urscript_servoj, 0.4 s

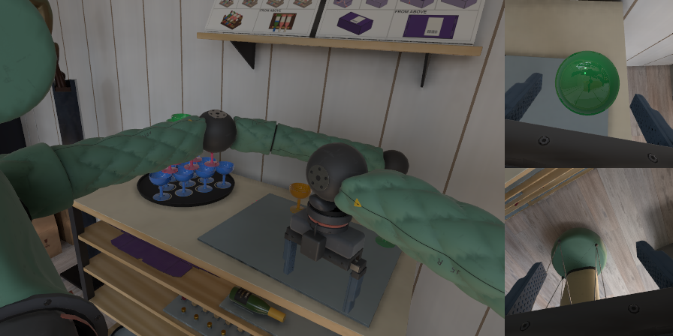R joints 96 59 -79 141 -76 98 -97, 482 -206 234, 0 0 -100, 0 -100 0, 110. L joints 97 4 -104 58 77 -64 59, 1058 -134 138, 50 -1 -87, -1 -100 0, 108. Torso joints 644. Base. Camera 81 -407 611, 68 63 -37, 69 -72 6
servoj([1.6691, 1.0306, -1.3727, 2.4637, -1.3257, 1.7095, -1.6872]) # right
rq_move(0) # right
servoj([1.6876, 0.0639, -1.8168, 1.0046, 1.3436, -1.1226, 1.0332]) # left
rq_move(5) # left
set_torso([0.644])
set_base([0.000, 0.000, 0.0000])

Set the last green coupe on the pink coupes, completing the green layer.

servoj([1.6369, 0.0316, -1.8123, 0.9151, 1.3268, -1.0882, 0.9900]) # left
rq_move(23) # left
set_base([0.000, 0.000, -0.0003])
